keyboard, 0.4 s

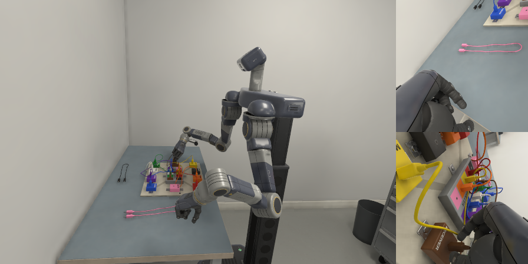R -135 625 1441, -52 85 -9, 11 -4 -99, 9, tips 16 30 124, 16 64 125, 7 44 65, -10 42 57, -22 41 52. L -3 520 669, 6 99 12, 88 0 -48, 9, tips 14 -30 124, 15 -64 125, 6 -44 74, -10 -40 66, -21 -39 60. Base. Camera 1485, 1 27 96, 100 -5 0

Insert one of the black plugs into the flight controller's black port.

R> d10 r19 w4 thumb -1 0 0 index 0 -1 0 middle 0 0 4 ring 0 -1 3 little 1 -2 4 L> x1
